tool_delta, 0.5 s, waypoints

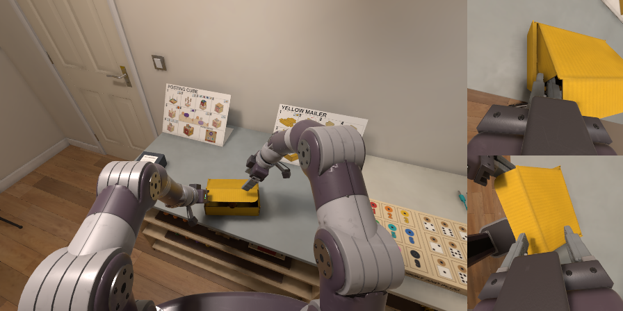R 54 613 505, -40 91 12, 20 -5 98, 70. L -110 713 489, 35 79 51, 94 -30 -17, 9. Base. Camera 818, 0 69 72, 100 0 0

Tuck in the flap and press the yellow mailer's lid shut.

R506492545500491478500 L500500501500500499499 B500500500
